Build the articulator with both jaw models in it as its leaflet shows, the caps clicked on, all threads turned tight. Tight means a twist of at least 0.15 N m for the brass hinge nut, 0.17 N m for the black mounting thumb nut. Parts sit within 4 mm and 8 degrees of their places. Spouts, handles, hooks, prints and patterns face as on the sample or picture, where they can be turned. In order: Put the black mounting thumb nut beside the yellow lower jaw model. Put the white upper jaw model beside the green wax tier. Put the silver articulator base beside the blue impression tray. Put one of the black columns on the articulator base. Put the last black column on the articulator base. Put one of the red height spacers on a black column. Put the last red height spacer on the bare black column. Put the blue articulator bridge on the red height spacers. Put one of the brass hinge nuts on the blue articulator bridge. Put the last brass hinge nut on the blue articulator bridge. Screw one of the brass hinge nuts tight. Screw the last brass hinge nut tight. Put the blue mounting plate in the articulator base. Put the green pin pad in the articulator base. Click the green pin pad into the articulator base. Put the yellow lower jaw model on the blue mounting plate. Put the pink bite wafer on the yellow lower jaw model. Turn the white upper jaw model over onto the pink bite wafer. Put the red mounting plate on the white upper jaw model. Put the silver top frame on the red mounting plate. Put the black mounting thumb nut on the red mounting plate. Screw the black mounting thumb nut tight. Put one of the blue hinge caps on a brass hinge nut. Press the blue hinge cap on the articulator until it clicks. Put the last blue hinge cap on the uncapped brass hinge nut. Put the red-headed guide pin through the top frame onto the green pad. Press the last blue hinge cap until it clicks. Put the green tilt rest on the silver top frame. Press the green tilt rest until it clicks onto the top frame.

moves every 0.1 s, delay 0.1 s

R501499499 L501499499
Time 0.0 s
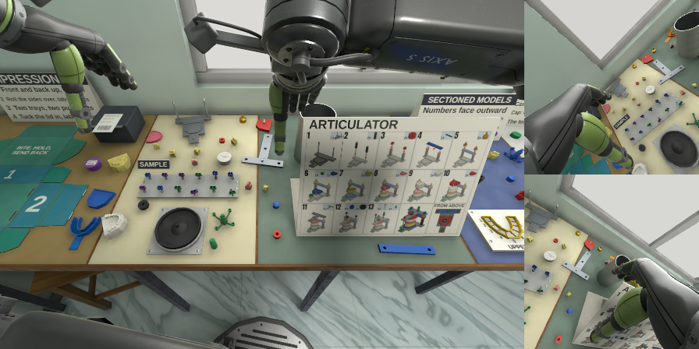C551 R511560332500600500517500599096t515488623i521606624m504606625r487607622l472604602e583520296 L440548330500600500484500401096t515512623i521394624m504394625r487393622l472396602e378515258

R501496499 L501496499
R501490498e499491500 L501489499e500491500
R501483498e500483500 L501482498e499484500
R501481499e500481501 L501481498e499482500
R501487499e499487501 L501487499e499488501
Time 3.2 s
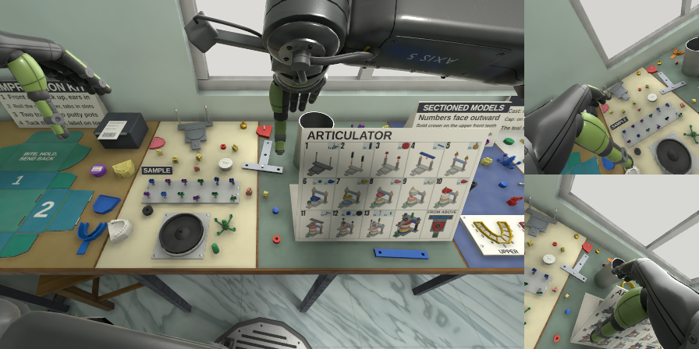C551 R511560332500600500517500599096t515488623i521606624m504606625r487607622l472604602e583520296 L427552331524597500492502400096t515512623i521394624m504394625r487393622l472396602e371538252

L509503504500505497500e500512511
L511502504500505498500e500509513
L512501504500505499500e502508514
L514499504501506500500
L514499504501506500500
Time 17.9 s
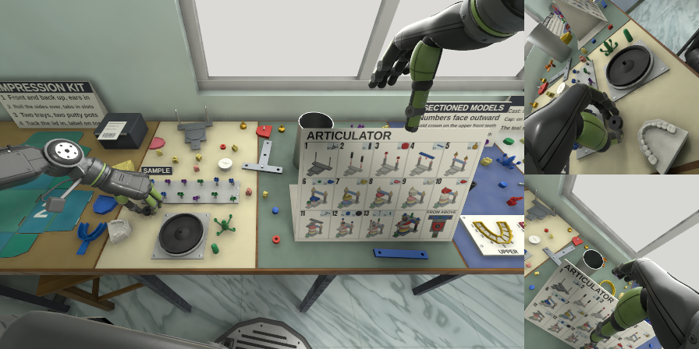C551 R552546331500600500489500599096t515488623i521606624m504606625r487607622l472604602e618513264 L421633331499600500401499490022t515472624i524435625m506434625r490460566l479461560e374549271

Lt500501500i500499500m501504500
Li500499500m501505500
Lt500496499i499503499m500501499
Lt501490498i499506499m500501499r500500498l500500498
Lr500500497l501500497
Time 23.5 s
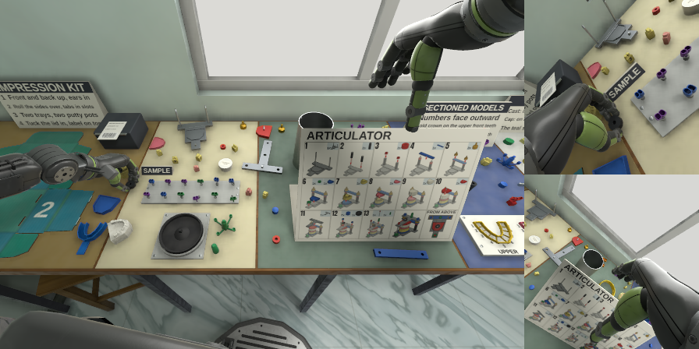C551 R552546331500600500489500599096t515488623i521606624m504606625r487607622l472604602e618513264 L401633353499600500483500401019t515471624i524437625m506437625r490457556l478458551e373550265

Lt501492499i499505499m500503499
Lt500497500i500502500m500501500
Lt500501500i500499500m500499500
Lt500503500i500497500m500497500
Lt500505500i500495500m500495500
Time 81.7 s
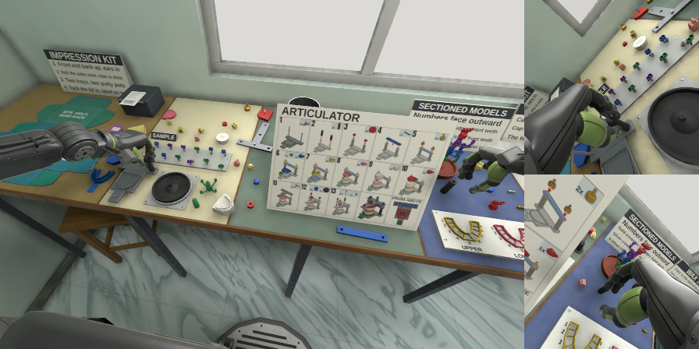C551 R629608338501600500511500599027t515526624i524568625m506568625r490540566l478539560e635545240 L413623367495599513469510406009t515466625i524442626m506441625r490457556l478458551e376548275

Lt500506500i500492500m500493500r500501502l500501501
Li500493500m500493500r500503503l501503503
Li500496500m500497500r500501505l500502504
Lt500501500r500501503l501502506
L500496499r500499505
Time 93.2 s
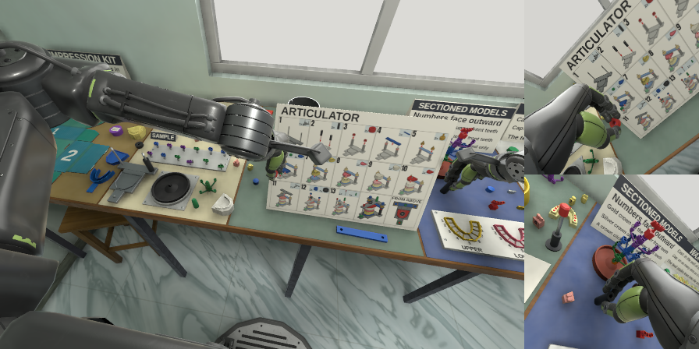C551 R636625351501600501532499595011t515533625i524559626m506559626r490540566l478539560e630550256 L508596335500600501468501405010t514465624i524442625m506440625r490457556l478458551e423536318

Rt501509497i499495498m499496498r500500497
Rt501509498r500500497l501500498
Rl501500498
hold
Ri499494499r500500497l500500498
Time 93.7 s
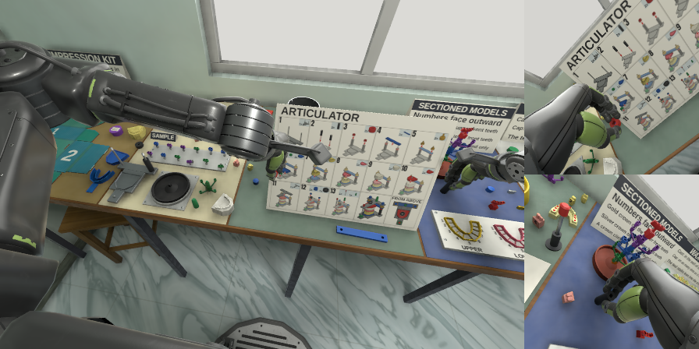C551 R636625351501600501532499595009t515534624i524559625m506558625r490540561l479539556e630550255 L508596335500600501468501405010t514465624i524442625m506440625r490457556l478458551e423536318

hold
R499496499 L496496498
R499491499i499494498r500501498l500501498 L490492497
R498482499 L480484495
R498472499 L469475492
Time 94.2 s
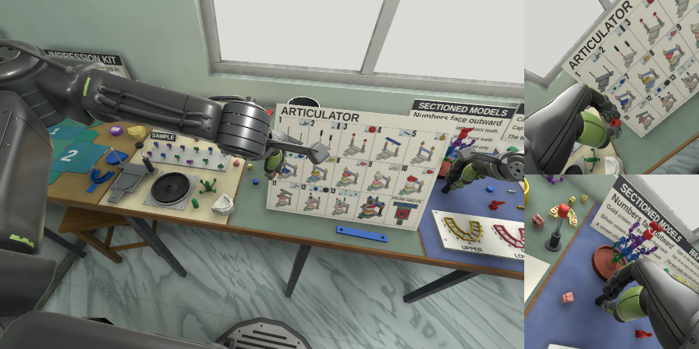C551 R636623351501600501532499595009t515534625i524559626m506557625r490541558l479540553e630549254 L505594335500600501468501405010t514465624i524442625m506440625r490457556l478458551e418534316

R498465499r499501499l500501499 L464468493
R499463499 L464463498
R499464499e500487498 L469461506
R499464500r500501499l500501500 L475460514
R495464497500499500500 L481465515
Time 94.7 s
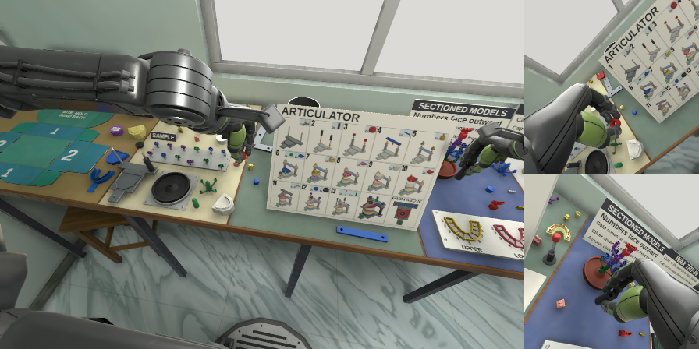C551 R636607351501600501532499595009t514534625i524559626m506557625r490542557l478541551e632545252 L489578334501600501468501405010t514465624i524442625m506440625r490457556l478458551e403529307

R488467492500498500500 L487475511
R478468485500497500500i498494498m501498500r500501500 L491485506
R467470478499495500500
R460471474499494500500
R458473473500495500500t502510497i499493497m500497498
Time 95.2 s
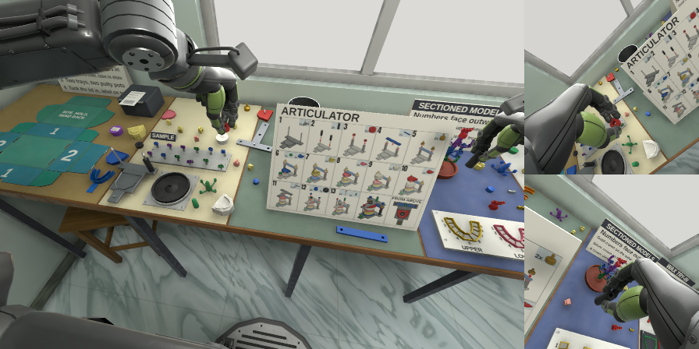C551 R627590345501600501527499596009t514534625i524559626m506558625r490543557l478542551e633541245 L483566339500600501468501405010t514465624i524442625m506440625r490457556l478458551e398527302

R458473474500495500500t502511496i499492497m500496498r500500499
R458473474499494501500t502512496l500500499
R457474474499494501500e500491493
R456477476500494500500 Le501496499
R453483483499494500500
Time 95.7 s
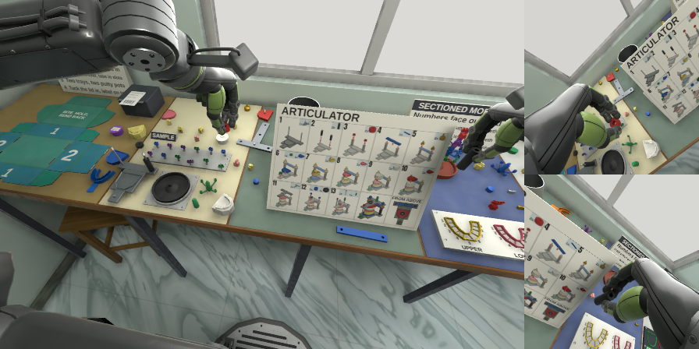C551 R604575331500600501517499599008t515535624i524559626m507557625r490543556l478542551e635538238 L483566339500600501468501405010t514465624i524442625m506440625r490457556l478458551e399527302

R450493492499494501500
R447503499499494501500
R447508504500494500500
R446510506500494500500t502508498i498494498m500498499
R445511505500494501500e482488540
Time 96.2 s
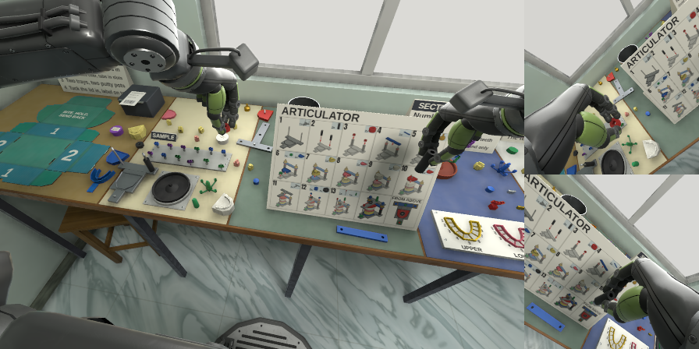C551 R577573327501600501506499600008t514535624i524559626m507557625r490543556l478542551e631533249 L483566340500600501468501405010t514465624i524442625m506440625r490457556l478458551e399526302

R446510505500494501500e478488541
R446510505500494500500l501500501e474490543
R446510506500494500500e471492543
R446510506500494501500e466495542
R446510506500494501500e464498540
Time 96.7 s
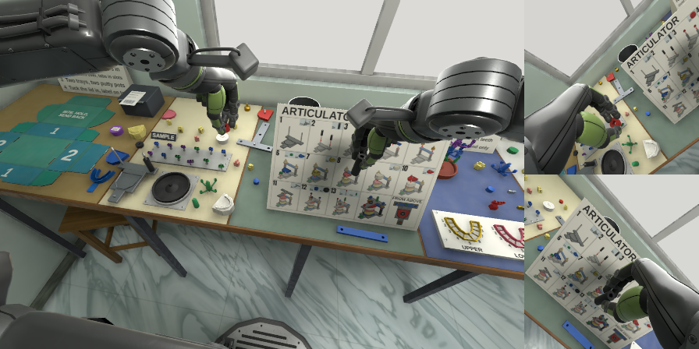C551 R545580331500600500493500600009t515534624i524559626m507558625r490543556l478542551e615526277 L483566339500600501468501405010t514465624i524442625m506440625r490457556l478458551e399526302

R447510506500495500500e462500538
R448510506501495500500e461501534
R448511505501494501500e460503530
R454512504500495501500t502510497i499493498
R465514503500496500500t502509497
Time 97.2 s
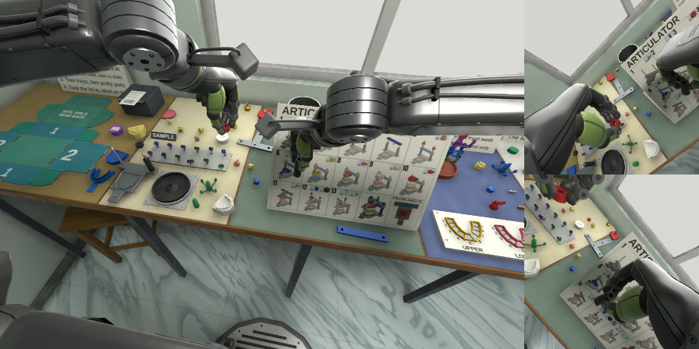C551 R518586334500600500483500599009t515534624i524559626m507558625r490543556l478542551e597526291 L483566339500600501468501405010t514465624i524442625m506440625r490457556l478458551e399526301

R479514502t502508498
R492511500501499501500
R500507499t502508498
R502503498
Rt503509497
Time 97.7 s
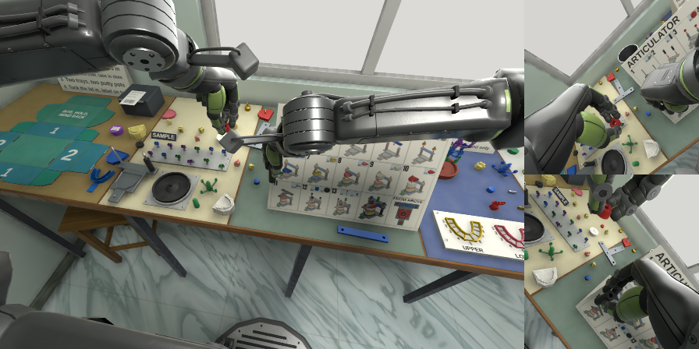C551 R508593335500600500480500598009t515534624i524558626m507558625r490543556l478542551e588530297 L483566339500600501468501405010t514465624i524442625m506440625r490457556l478458551e400525301

hold
Rt503510497m499497499
hold
Rt502510497i498492497
R503498499l500500499 L503499498
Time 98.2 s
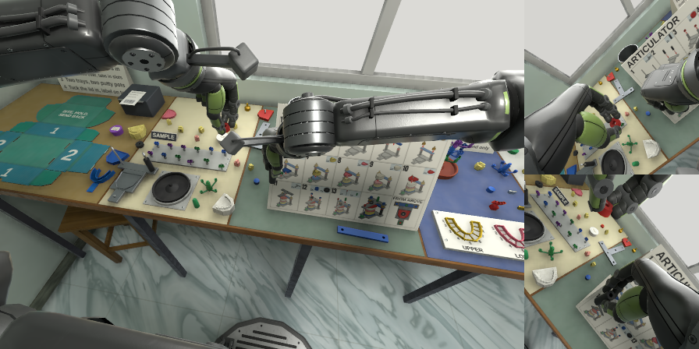C551 R508593335500600500480500598008t515534624i524559626m506557625r490543556l478542551e588531297 L483566339500600501468501405010t514465624i524442625m506440625r490457556l478458551e399526301

hold
hold
hold
Rt502511497
Ri498492497 B500503500
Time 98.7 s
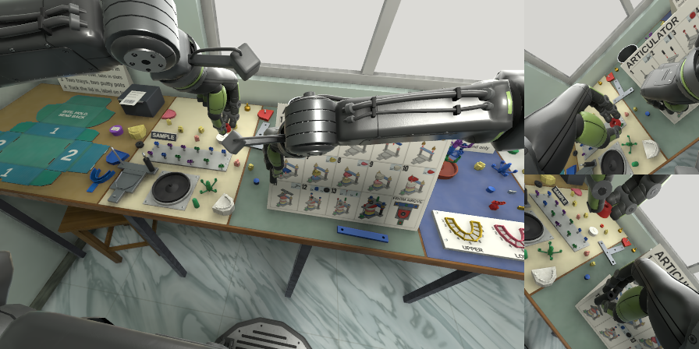C551 R508593335500600500480499598008t515534624i524558626m506557625r490543556l478542550e588530297 L483566339500600501468501405010t514465624i524442625m506440625r490457556l478458551e400525302

Rm500497499 B501509500
B503517500
B504523500
B504529500
B505535500
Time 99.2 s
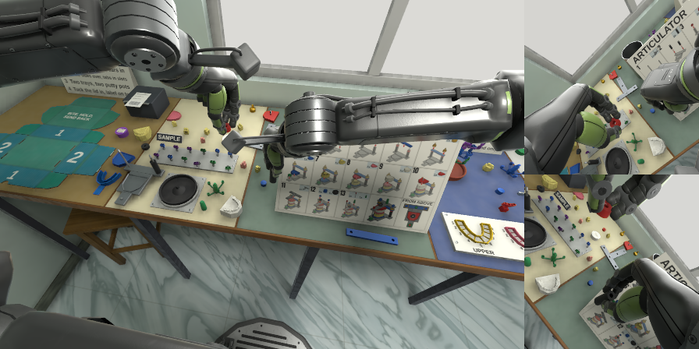C551 R508593335499600501480499598008t515534624i524558625m506557625r490543556l478542550e589530297 L483566339500600501468501405010t514465624i524442625m506440625r490457556l478458551e400525302

R499499498 B506541500
B507545500
B507550500
B507553500
B508557500
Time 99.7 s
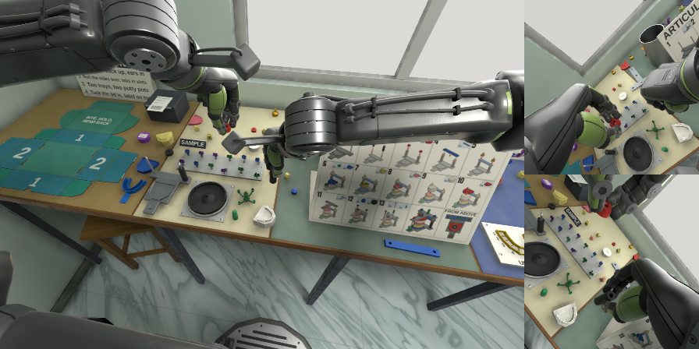C551 R508593335499600500480499598008t515534624i524558625m506557625r490543556l478542550e588530297 L483566339500600501468501405010t514465624i524442625m506440625r490457556l478458551e399525302

B509559500
B509561500
B509561500
B509562500
B509561500
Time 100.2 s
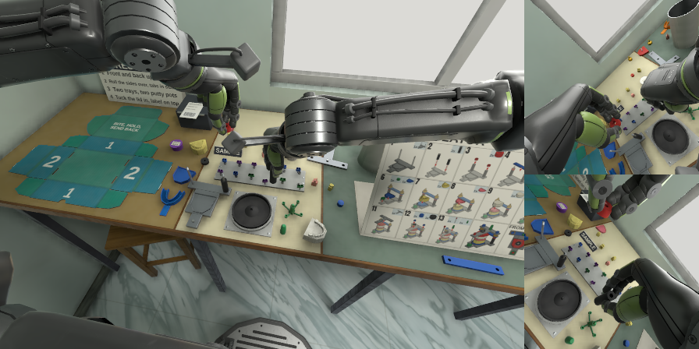C551 R508593335500600500480500598008t515534624i524558625m506557625r490543556l478542550e592530296 L483566339500600501468501405010t514465624i524442625m506440625r490457556l478458551e403525301

B509560500
B509558500
B508555500
B507552499
B507548500
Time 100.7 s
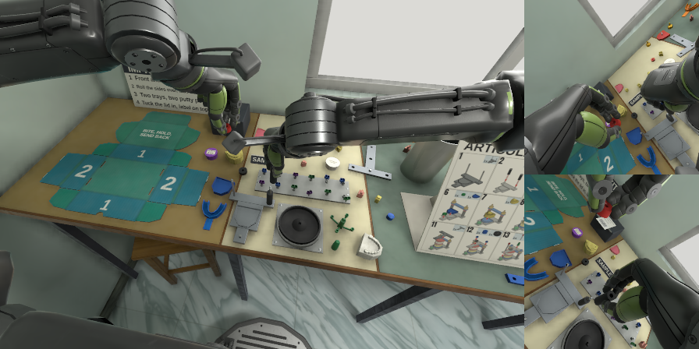C551 R508593335500600500480500598008t515534624i524558625m506557625r490543556l478542550e592530296 L484566339501600501468501405010t514465624i524442625m506440625r490457556l478458551e403525301

L502498498 B507544500
B506538500
B504533500
B504527500
B503520500
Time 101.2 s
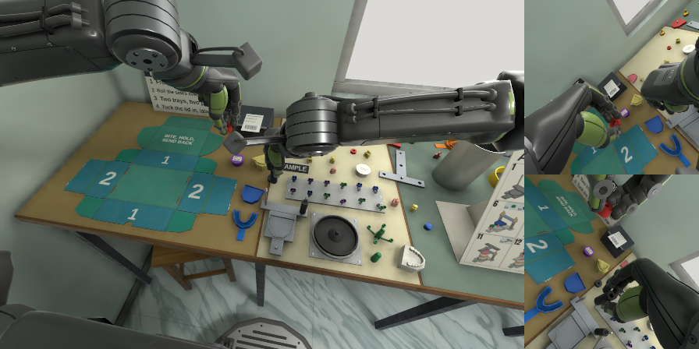C551 R509593335500600500480500598008t515534624i524558625m506557625r490543556l478542550e591530296 L484566339501600501468501405010t514465624i524442625m506440625r490457556l478458551e402525301

B502514500
B501508500
hold
hold
Li498507498m501506498
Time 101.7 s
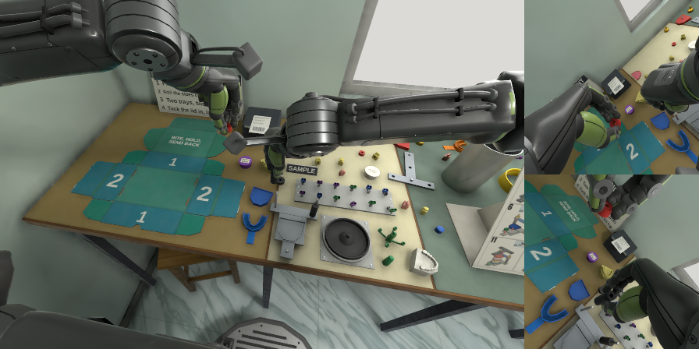C551 R509593335500600500480500598008t515534624i524558625m506557625r490543556l478542550e589530297 L484566339500600501468501405010t514465624i524442625m506440625r490457556l478458551e401525302

hold
hold
hold
hold
hold
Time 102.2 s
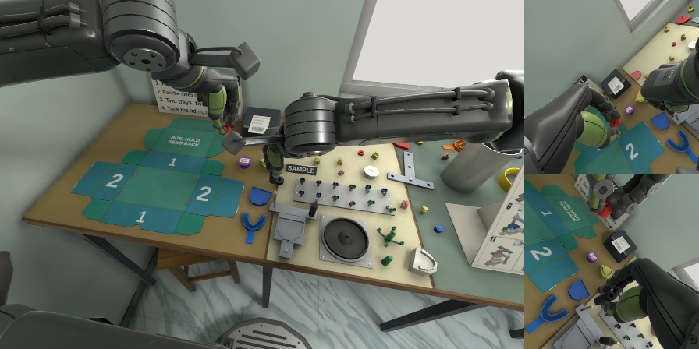C551 R508593335500600500480500598008t515534624i524558625m506557625r490543556l478542550e588530297 L483566339501600501468501405010t514466624i523442626m507440625r490457556l478458551e400525302

hold
R503503498
R504507498
R505512498
R505514498
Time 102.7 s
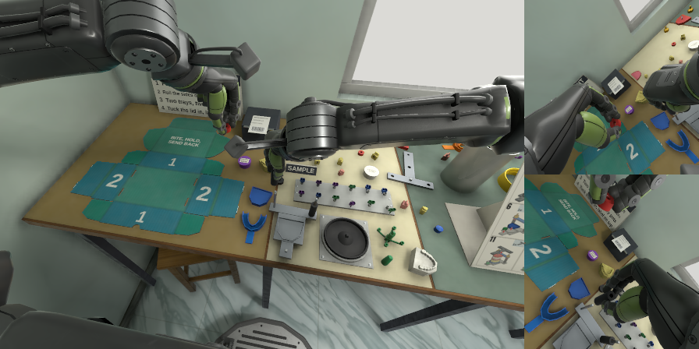C551 R509596335500600500479499598008t515534624i524558625m506557625r490543556l478542550e589533297 L483566339500600501468501405010t514466624i523442626m507440625r490457556l478458551e400525302

R504512498
R502508498
hold
hold
hold
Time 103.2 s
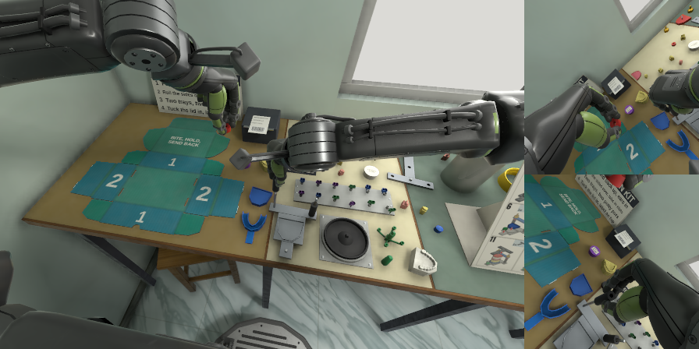C551 R510600334500600500480500598008t515534624i524558625m506557625r490543556l478542550e590535298 L483566339500600501468501405010t514466624i523442626m507440625r490457556l478458551e400525302

L501503498
L502507498
R500499500500500499500 L503511498
L504513498
L504511498
L503508497
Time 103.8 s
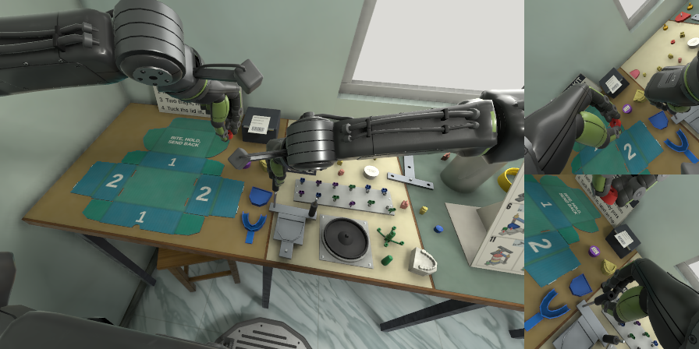C551 R510600335501600500480500598008t515534624i524558625m506557625r490543556l478542550e589535298 L484571339500600501468501405010t514466624i523442626m507440625r490457556l478458551e400527303

L502504497
hold
hold
hold
R502500498503500501500
R502502498504500502500 Lt503489497i499506498
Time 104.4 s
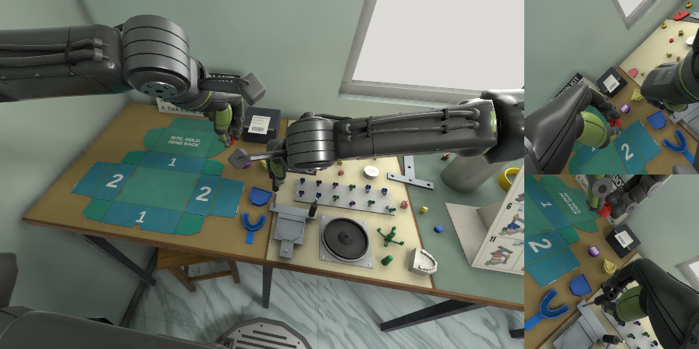C551 R510600335501600500480500598008t515534624i524558625m506557625r490543556l478542550e589535298 L485574338500600501468501405010t514466624i523442626m507440625r490457556l478458551e400528303

R502503498503500502500 L501499499
R501503498
R501504499
R501504499
R501504499
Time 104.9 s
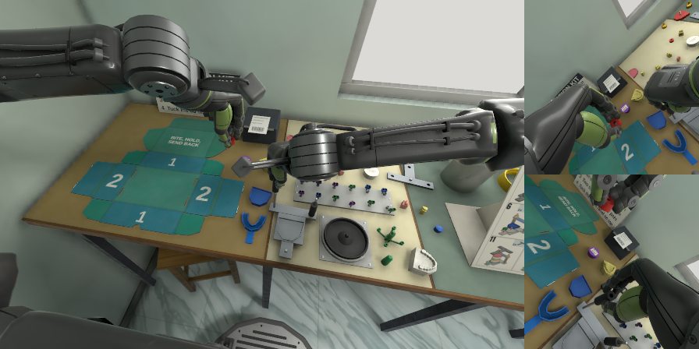C551 R510602335498600505479495598008t515534624i524558625m506557625r490543556l478542550e590537298 L485574339500600501468501405010t516466624i523442626m507440625r490457556l478458551e400528303

R500503499 Lt500488496m499505498
R500503499
R501503498
R501502498
hold
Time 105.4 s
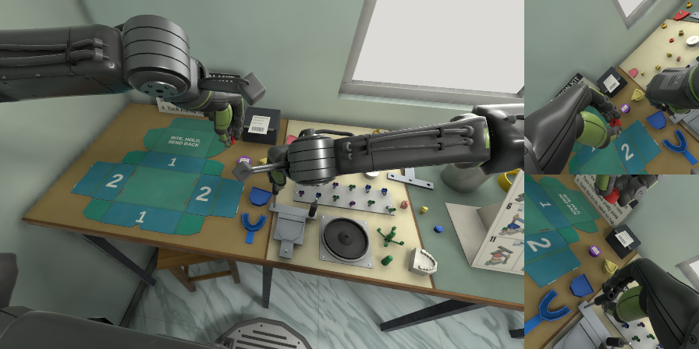C551 R510605335498600505480495598008t515534624i524558625m506557625r490543556l478542550e590539298 L485574339500600501468501405010t515466624i523442626m506440625r490457556l478458551e400528303

hold
hold
R501503499e497500501
R501508499
R500514499
R500520499 L500500499499499501500
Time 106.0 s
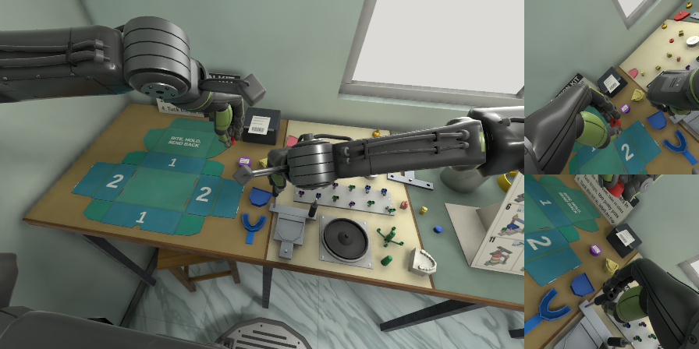C551 R510608335499600505479495598008t515534624i524558625m506557625r490543556l478542550e590541298 L485574339500600501468501405010t515466624i523442626m506440625r490457556l478458551e400529304

R501522499500501500500
R501522499 L501498498500500500500
R500520498e496511502 L501498498
R500516498
R501509499
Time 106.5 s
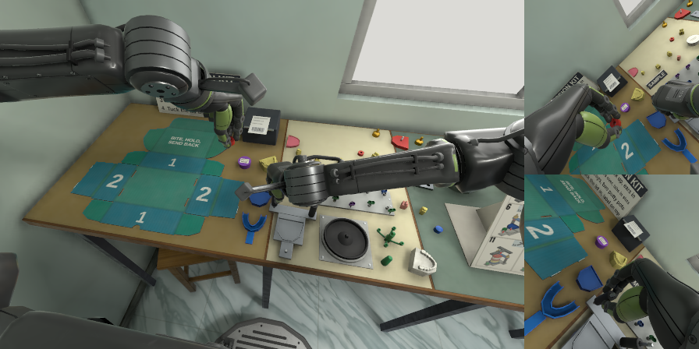C551 R510619334499600504480496598008t515534624i524558625m506557625r490543556l478542550e588548299 L485574338500600500469500405010t515466624i523442626m506440625r490457556l478458551e400528304

R501504499
R501501499500500500500
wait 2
Rt501506498i499495498m500499499
Rt500501500i500499500m500499500 Lt500489497
Rt500498500i500502500m500502500
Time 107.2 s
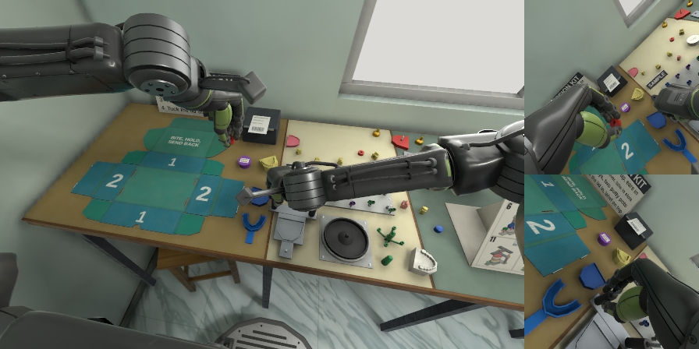C551 R510622335499600504480496598008t515534624i524559625m506557625r490543556l478542550e588549299 L485574338500600500469500405010t515466624i523442626m506440625r490457556l478458551e401528304

Rt500496500i500504500m500504500
Rt500494500i500507500m500508500r500499502l500499501
Rt501494500i499506500m500508500r500497503l501498505
Rt501498500i500503500m500505500r500498506l500499504
Rm500501500r500499504l501498504
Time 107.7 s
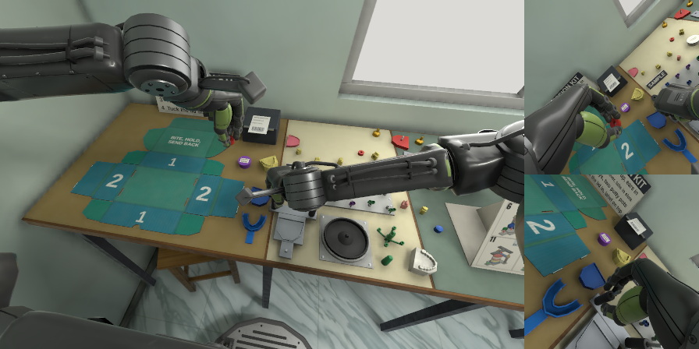C551 R510622335499600504480496598021t514528624i524565626m506564625r490541557l478541552e588549299 L485574338500600500469500405010t514466624i523442626m506440625r490457556l478458551e401528304

R501497499t500501500r500500503l500499504
R501492499r500500502l501499504
R501483499r500500502
R501474499r500500502
R505472502t500497500i499503500m501504500r500500502l500500501 L504501498
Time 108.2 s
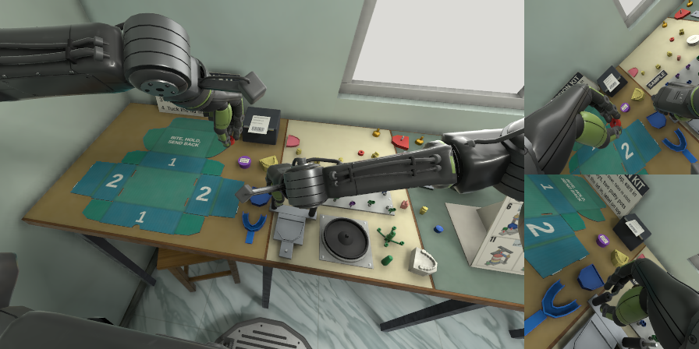C551 R510618335499600504480495598022t515528624i524566626m506565625r490540563l479539558e588547299 L485574338500600500469500405010t514466624i523442626m506440625r490457556l478458551e401528303

R512476507500501500500r500500502l500500501e510482494 L508505498
R523485515499502500500t500497500r500500502e516487491 L515512497
R534495523499503500500i500501500m500501500e522495488 L524519495
R542501529500504500500e523500487 L530525494
R545505530500505500500e519501488 L534529494
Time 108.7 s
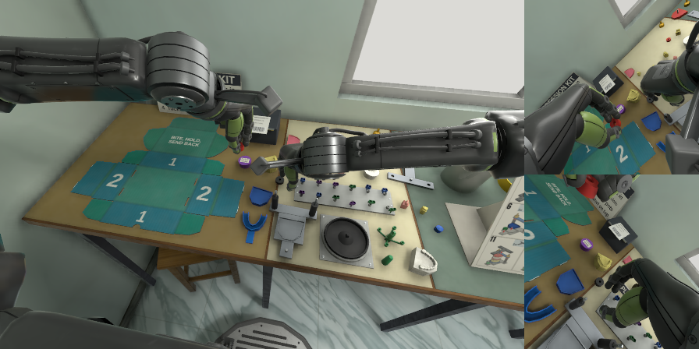C551 R522609343499600504484496599029t515525624i523569626m507569625r490540566l479539560e598540294 L493580337500600500469500405010t514466624i523442626m506440625r490457556l478458551e410530310

R544505530499505500500e517504489 L534528494
R543505530499504500500e513504491 L531526493
R544505530500504500500 L525521494
R544504530500504499500 L516515496
R543504530500504499500 L508507498
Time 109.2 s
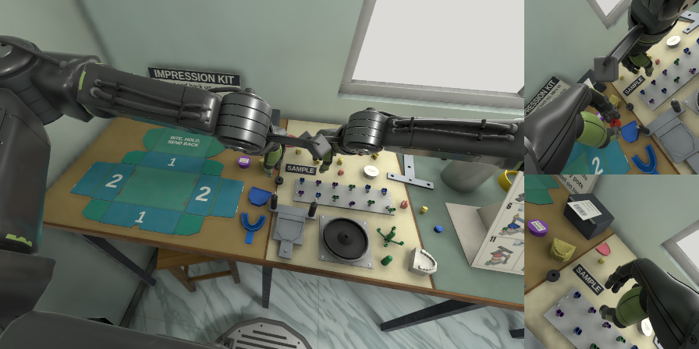C551 R543612359499600502491498600029t515525624i523569626m506569625r490540566l479539560e605541289 L508594335500600500469500405010t514466624i523442626m506440625r490457556l478458551e423535318

R542505530500505500500 L502502498
R542505531500505500500e498505502 L500499499
R543504531500504500500
R543504531500504499500
R542505529500504499500
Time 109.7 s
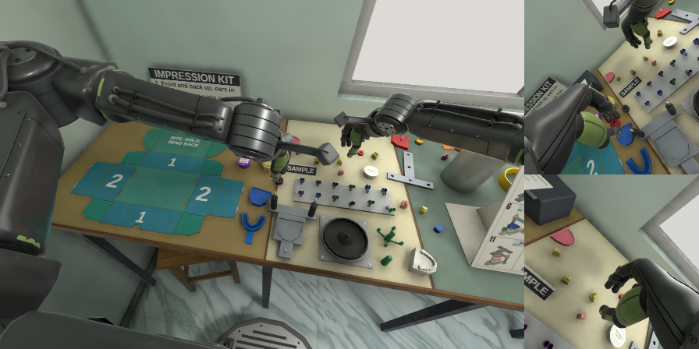C551 R570616378500600501500499600029t515525624i523569626m506569625r490540566l479539560e605546289 L510596335500600500469500405010t514466624i523442626m506440625r490457556l478458551e426536319

R536507525500504500500
R527511519500503500500
R517512512
R507510504
R501506500
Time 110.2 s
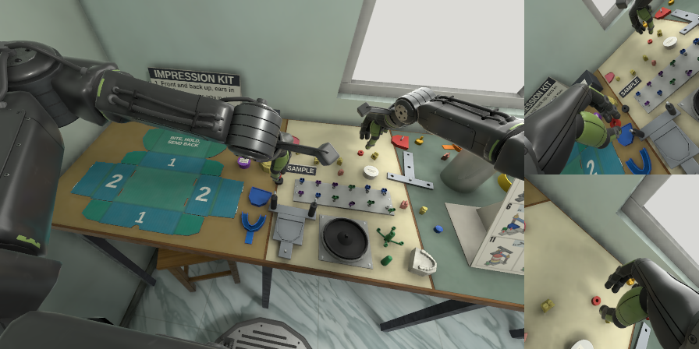C551 R585621389500600500505500600029t515525624i523569626m506569625r490540566l479539560e599554292 L510596334500600500469500405010t514466624i523442626m506440625r490457556l478458551e426536319

hold
hold
hold
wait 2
R497498498 L498499499
hold
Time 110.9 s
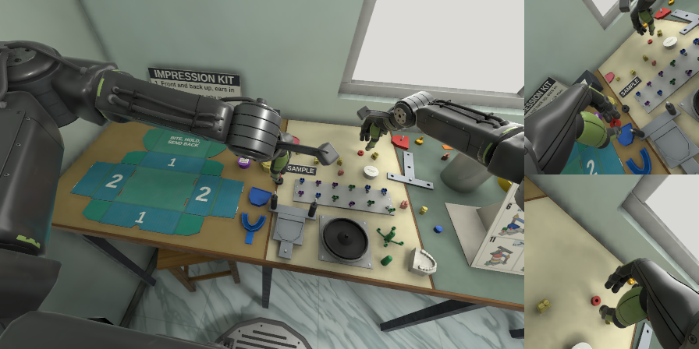C551 R585623390500600500505500600029t515525624i523569626m506569625r490540566l479539560e599554293 L510596334500600500469500405010t514466624i523442626m506440625r490457556l478458551e426536319

hold
hold
R500503499500501500500
R499507499
R498513498
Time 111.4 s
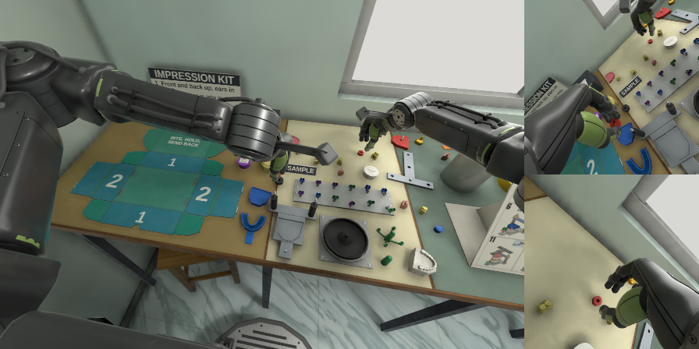C551 R585624390500600500506500600029t515525624i523569626m506569625r490540566l479539560e599554293 L510596335500600500469500405010t514466624i523442626m506440625r490457556l478458551e425536319

R499517498
R500517498
R499512499
R499507498
R499503499
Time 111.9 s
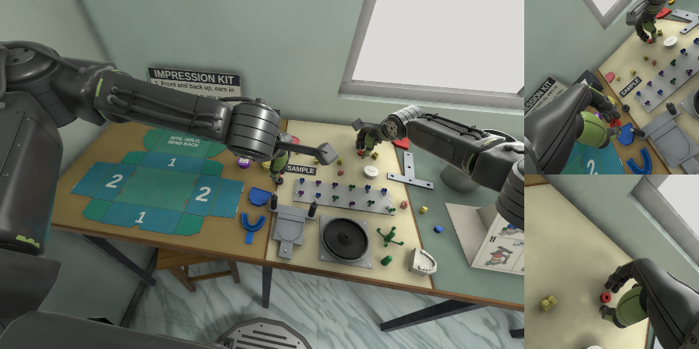C551 R585632389500600500506500600029t515525624i523569626m506569625r490540566l479539560e596560293 L510596334500600500469500405010t514466624i523442626m506440625r490457556l478458551e425536318

hold
hold
Rt500505500i500495500m500495500
hold
Rt500505500i500494500m500495500
Rt500505500i500494500m500495500
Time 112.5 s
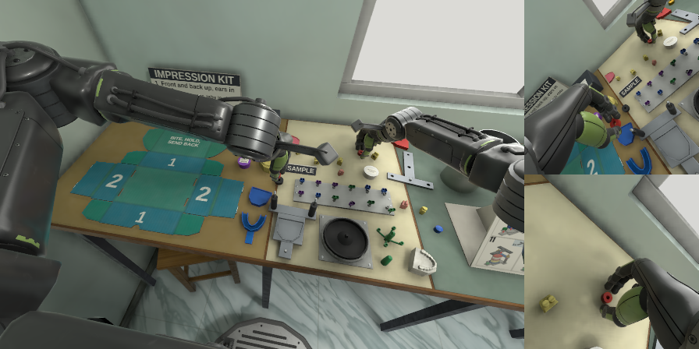C551 R585633390500600500506500600022t515528624i524565626m506566625r490540566l479539560e596560294 L510596335500600500469500405010t514466624i523442626m506440625r490457556l478458551e426536319

Ri500494500m500495500
Rt500505500i500494500m500495500
Rt500502500i500493500m500495500
Ri500497499m500499499
Rt501507498i499497498m500498499r500500499l500500499
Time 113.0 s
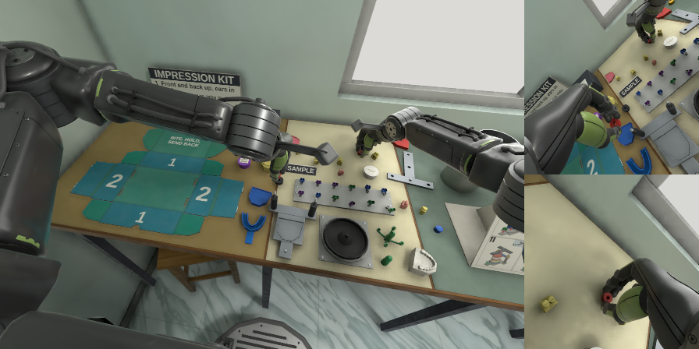C551 R585632390500600500506500600012t515531625i524558627m507559626r490540566l479539560e596560294 L510596335500600500469500405010t514466624i523442626m506440625r490457556l478458551e426536319

Rt501512496i499496497m500497498r500500497l501500497
Rt502514496i499495498
Rt502512496i499494498m499496498r500500497
Ri498493498m499495498r500500497l501500497
R499499498
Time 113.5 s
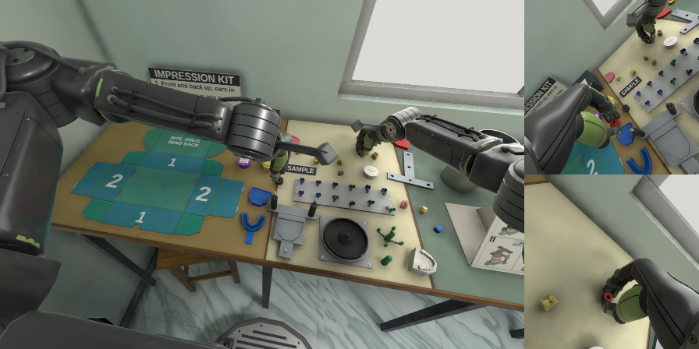C551 R585633390500600500506500600010t515534624i524559625m506559625r490540563l479539557e596560294 L510596335500600500469500405010t514466624i523442626m506440625r490457556l478458551e426536319

Rr500500497e498497501
Rr500500497l500500498
hold
hold
R500495499r499501498l500501499 L500493499
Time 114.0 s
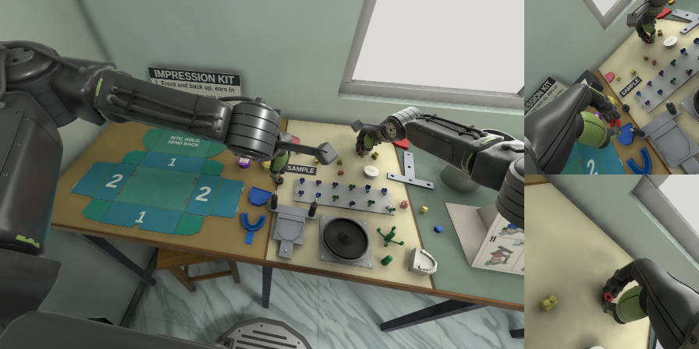C551 R585632389500600500506500600010t515534624i524559626m506559625r491540559l479539553e596559294 L510596335500600500469500405010t514466624i523442626m506440625r490457556l478458551e426536319

R500488498 L499485499
R499478498 L499474499e498485497
R497473496r500501499l500501499 L499468498e498479495
R490472489501499500500 L499471499501500500500e499484496
R484476479500498499500 L499480499e499493498
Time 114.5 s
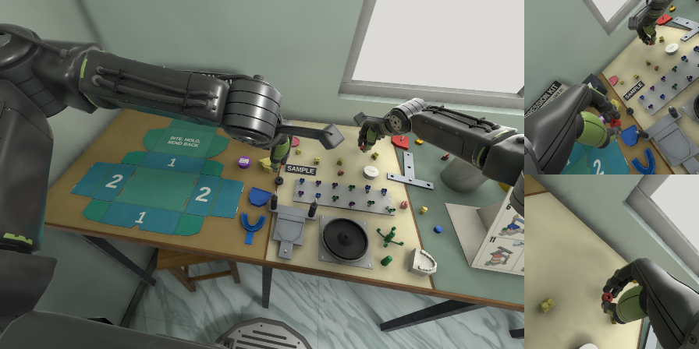C551 R584625389500600500506500600010t515534624i524559626m506559625r490541557l478540552e599554293 L510586334500600500469500405010t514466624i523442626m506440625r490457556l478458551e425530317

R476480471500497500500t501511497r500502499l500501499 L500489499e500496499
R470486464500495500500
R467488461500495500500
R467488459499495500500
R466488459499495500500
